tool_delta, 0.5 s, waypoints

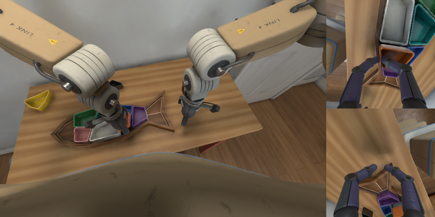R 90 490 209, 0 100 0, -35 0 -94, 16, tips 0 -16 146, 0 16 147. L -150 489 171, -2 100 4, -49 -4 87, 0, tips 0 7 145, 0 -7 146. Base. Head 0 63. Camera 1449, 0 89 45, 100 0 0

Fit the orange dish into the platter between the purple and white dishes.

R500500500500500500501t500500500i500500500 L500501527500500499500t500472481i500540469 B500500500
